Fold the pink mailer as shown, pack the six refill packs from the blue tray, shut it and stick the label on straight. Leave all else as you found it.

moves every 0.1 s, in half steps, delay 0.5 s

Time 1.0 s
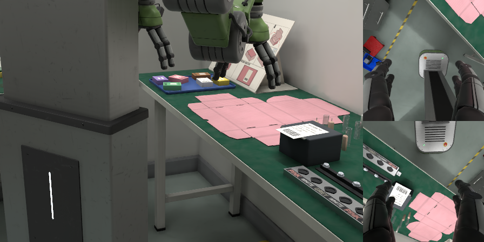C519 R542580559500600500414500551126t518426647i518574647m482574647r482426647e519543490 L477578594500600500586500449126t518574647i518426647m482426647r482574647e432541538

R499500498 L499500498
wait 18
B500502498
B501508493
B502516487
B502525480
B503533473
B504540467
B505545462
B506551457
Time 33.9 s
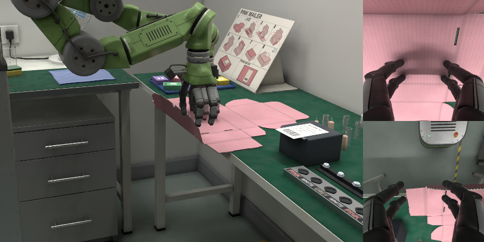C519 R514611576501600501462499592079t518453646i518547647m482548648r482452646e443564551 L520630648501600500462501592080t518548647i518452646m482452647r482548646e446546643

R503502504
hold
hold
Li500499501
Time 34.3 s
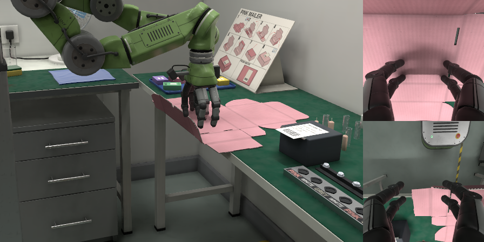C519 R514611575500600500462500592079t518453646i518547647m482548647r482452646e443564551 L520630648501600500462500592079t518548647i518453647m482452647r482548647e446546643

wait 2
R509530505
R517560507499498502500
R519574506
R523568508500496500500
R545546518
R568520531 Li500499501
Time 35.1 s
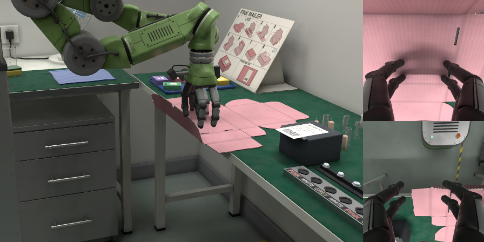C519 R515611575501600500462500593079t518453646i518547647m482548647r482452646e444565551 L520630648501600500462501592079t518548647i518452647m482452647r482548647e446546643

R570504543
R555502553
R535502561i500501500
R515500563
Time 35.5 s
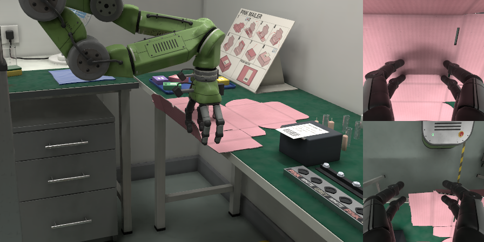C519 R519626577499600500460500592079t518453646i518547647m482548647r482452646e449568553 L520630648501600500462501592079t518548647i518452647m482452647r482548647e446546643

R494500565 Li500499501
R476502567i500509499m500496500 L490528501
R461508558i500512498m500493500 Lr500500501
R451508546i500507499m500498500 Li500497501
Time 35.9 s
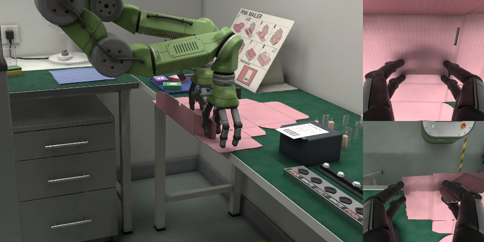C519 R532627586499600500460500592078t518453646i518546647m482548647r482452646e462565559 L520630648501600500462500592079t518548647i518453647m482452647r482548647e446546643

R449508534i500505499 Lr500500501
R452508524e473512494 Lm500501500
R469508515i500502500e482510495
R489498508t500503500i500498500m500497500r500503500e494504499 Lr500500501
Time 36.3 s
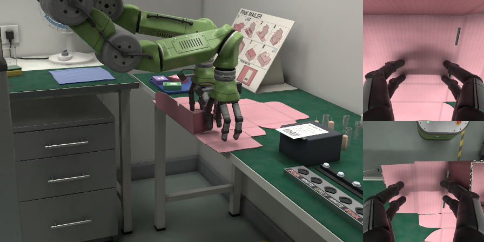C519 R529627598500600500459499591077t518453646i518546647m482549646r482452646e461565562 L520630648501600500462500592079t518548647i518453646m482452647r482549647e446546643

R510460506t500508494i500490496m500491493r500509493e510490506
R524426506t500511489i500487491m500487488r500513488e523482513
R551424499t500511487i500486487m500488485r500512485e542476519
R575446489t500504494i500494493m500496493r500504493e557474520 Lm500502500
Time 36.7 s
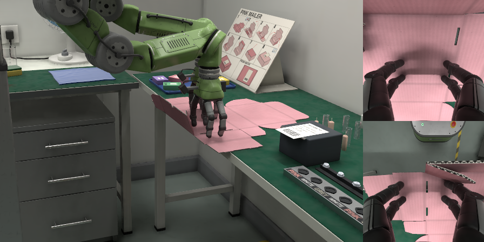C519 R519629605500600500460500592082t518453646i518551646m482547646r482452646e456567562 L520630648501600500462500592079t518548647i518452646m482452647r482548646e446547643

R592478487501500503500i500496493m500498495r500502495e569472520
R596506492503500502500t500499501i500497496 Lr500500501
R592534503505500503500t500501499
R584554514510500503500t500503497i500499499
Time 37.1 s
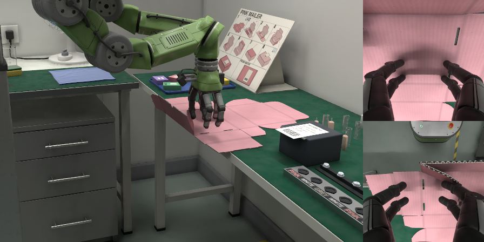C519 R522619606500600500460500592060t518463638i518539640m482536638r482464638e460564564 L520630648501600500462500592080t518548647i518452646m482452647r482548646e446546643

R580564521511500501500t500503499i500498499m500497499r500503499
R575564521511500501500t500504500i500494498m500494498r500506498
R548554513t500501498i500501500m500500501r500500501 Lr500499502
R518542505i500502501m500502501r500498501
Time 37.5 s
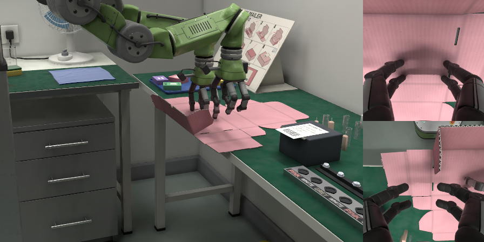C519 R541616604498600502460497592051t518465635i518532631m482532631r482468631e476558568 L520630648501600500462500592080t518548647i518452646m482453646r482548646e446546643

R501536503
R497528505 Li500498502
R497518510
R495508513 Lm500500501
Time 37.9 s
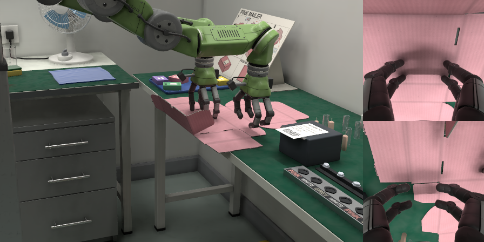C519 R557628608494599509460489591044t518469633i518528630m482528629r482471629e492550572 L520630648501600500462501592080t518548647i518452646m482453646r482548646e446546643

R492508514 Lm500499500
R492506514
R493494512 Lr500498501
R494480510
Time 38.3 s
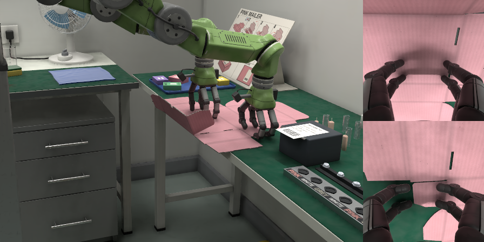C519 R557634608495599509460490591047t518469631i518531631m482531631r482469630e493549573 L520630648501600500462500592079t518548647i518452646m482453646r482548647e446546643

R494466515t500504499r500503500 Li500497501
R491458520t500505499r500504500
R487456527t500506499
R484460537502500501500t500507499r500506499 Lr500497501
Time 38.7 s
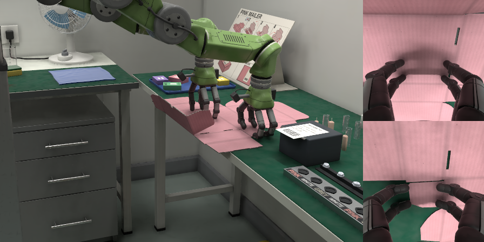C519 R557634610496600509460490591050t518466631i518531631m482531631r482466631e492550574 L520630648501600500462500592079t518548647i518453647m482453647r482549647e446546643

R480468544505500503500t500508499r500506499
R478476547510500506500t500508499r500507499
R476488551516500509500t500508499r500506499 Li500496501
R476498551521500512500 Lr500497501
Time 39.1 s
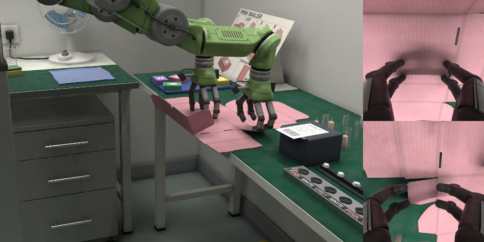C519 R556626612496600509460490591052t518464632i518531631m482531631r482465632e490550574 L520630648501600500462501592079t518548647i518453647m482452647r482549647e446546643

R478512547523500513500 Lr500497501
R481522542523500513500t500499501r500497502
R483530534523500513500t500497501r500494503 Li500498501
R488532530524500511500t500496502r500495502
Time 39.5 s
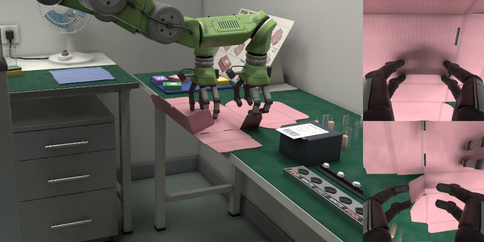C519 R552618620495599513461486591046t518470630i518531631m482531631r482470630e488549576 L520630648501600500462501592079t518548647i518453647m482452647r482548647e446546644

R491528525523500508500t500496501 Li500499501
R490530522523500508500r500498500
R493534517522500510500t500498500r500498500 Lr500498502
R496534511518500508500 Li500499501
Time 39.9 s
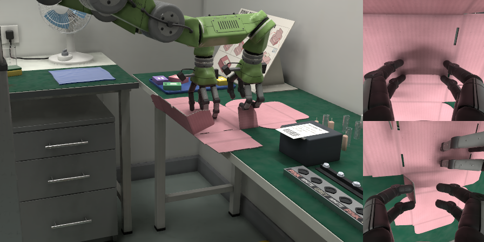C519 R548619630487595527462470587042t518473629i518531631m482531631r482473630e489549577 L520630649501600500462501592081t518548647i518451646m482452647r482547646e446546644

R499522506511500504500
R499506502t500499500 L491524500r500499502
R498488499502500501500 L487510507
R500466496t500498501 L486494513i500499501
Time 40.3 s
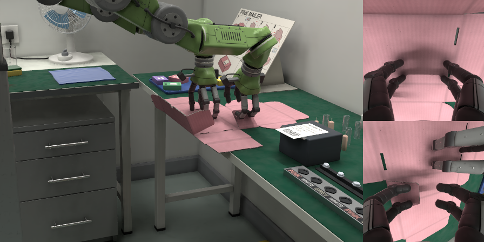C519 R545625635481588543465453581046t518469631i518531631m482531631r482469631e492549576 L520630649501600500462501592080t518548647i518451646m482453646r482547646e446546643

R502446492 L484478516r500500501
R497442489498500499500t500498503i500503504m500504504r500497504 L481460517i500502500r500503500
R488456489489500496500t500495508i500509511m500509511r500491512 L460448526r500502499
R480476487476500489500t500489515i500512515m500512515r500488515 L438444537
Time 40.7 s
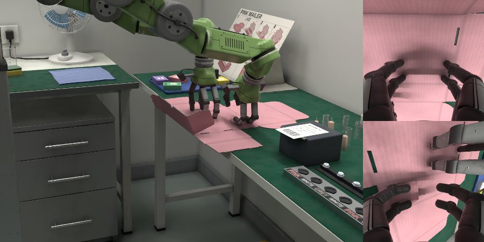C519 R545628636479585548466447578046t518469630i518531631m482531631r482468631e493549575 L520630649501600500462500592080t518548647i518452646m482453646r482547647e445546643

R477486487470498488500t500488512i500509510m500508510r500492510 L429444545r500501499
R477490487468498487500i500507505m500507506r500494505 L426446546
R477494487468500487500t500496502 L423458544
R473500487469500485500t500499500e469514515 L417472543e435504498
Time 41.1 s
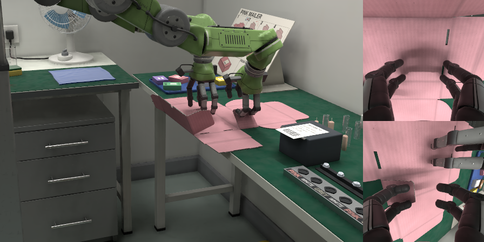C519 R546618635479586547466449579051t518467632i518533633m482534633r482466633e489551573 L517625652500600500462500593081t518548647i518451647m482453647r482546648e439545645

R460514489471500486500t500498500e464520512 L410488539501498503500e429518495
R448532491472500489500t500499500e457524511 L406498537
R442544493476500489500e477510508 L404502536501498503500e433522485
R445548497482500492500 L410504535
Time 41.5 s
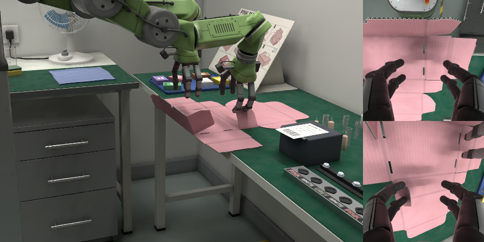C519 R542615631487595527462470587076t519454647i518546646m482546646r482454646e482552576 L502613662501600500462501593080t518548647i518452647m482453647r482547647e424544646

R464532498490500494500 L443504521499498502500
R485514498
L498500499502500501500
R501500498
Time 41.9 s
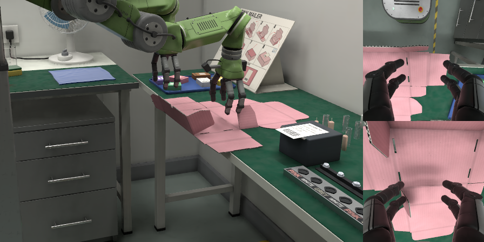C519 R533620629496600507460492592079t519453647i518547646m482548647r482452646e473556577 L484611670501600500461500592080t518548647i518452647m482453647r482547647e408547643

hold
hold
hold
R497498498
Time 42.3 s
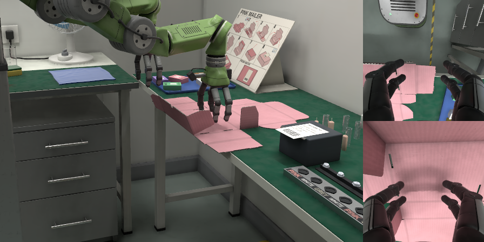C519 R527626629500600500461500592079t519453647i518547646m482548647r482452646e470557577 L474611674501600499460501592080t518548647i518452647m482453647r482547647e404548642

R495498497 L498498499
R495498497
hold
hold
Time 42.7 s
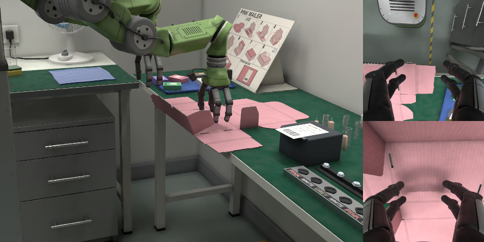C519 R527625629500600500460500592079t519453647i518547646m482548647r482452646e470557577 L474611674500600500461500592080t518548647i518452647m482453647r482547647e403548642

R499518497 L498530499
R499536497 L501560498
R499544497 L501572498
R501540498 L508566502
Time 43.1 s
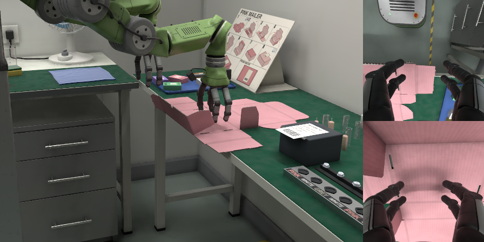C519 R527625628500600500460500592079t519453647i518547646m482548647r482452646e469558577 L474611674500600500461500592080t518548647i518452647m482453647r482547647e403548642

R496534495 L535544515
Rr500501501e501520503 L567520528
Ri500501501 L585504524
L580500508i500501499
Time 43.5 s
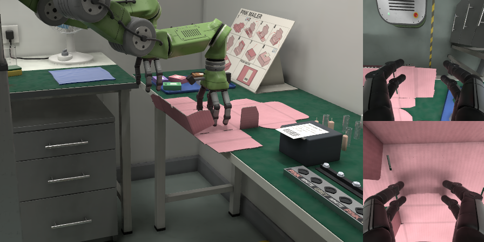C519 R527630628499600500460500592079t519453647i518547646m482548647r482452646e470558577 L474619674500600500461500592080t518548647i518452647m482453647r482547647e404552642

Ri500501502m500501501r500502502 L570498486
Ri500502502 L559496469500498500500i500499499
Rr500503502 L545498452
L536502440i500489499m500511501
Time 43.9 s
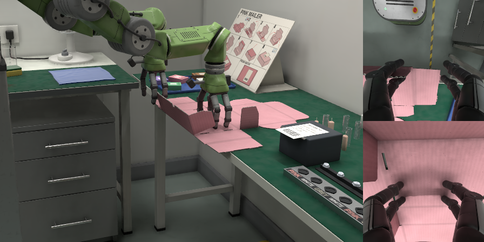C519 R527630629501600501460499592079t519452646i518547646m482547646r482451646e470559578 L483627678500600500461500592080t518548647i518452647m482453647r482547647e416553647

Rm500503501r500504502 L522508432i500481499m500519501
Ri500504502r500505502 L509514427i500471499m500528502
Ri500505502m500505501r500506502 L495520431i500470498m500523501
Ri500505501m500504500r500506502 L492512445i500483497m500503500
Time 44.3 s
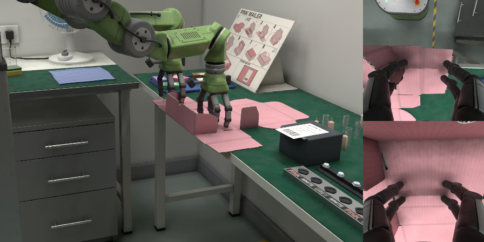C519 R527630629501600501460499592079t519452647i518546646m482546646r482450646e470559578 L495626674501600500462501592067t518548647i518465647m482440646r482547647e424552648

L491508470m500496501
L499498490t500497500i500500501m500501496r500498500
L510464503t500492494i500511501m500509488r500492494
L522428514t500489490i500516497m500513485r500489489
